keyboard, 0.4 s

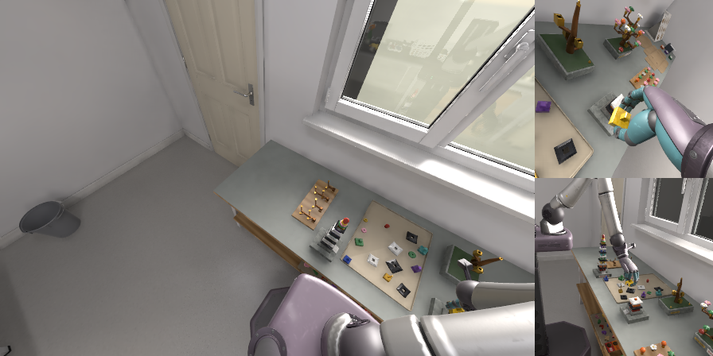R 657 766 5, 0 100 -1, 94 0 -33, 32, tips 15 24 124, 24 71 125, 6 71 125, -10 42 56, -22 42 51. Base. Camera 933, 0 80 60, 100 0 0

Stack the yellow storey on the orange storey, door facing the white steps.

> d39 f8 s28 e13 x15
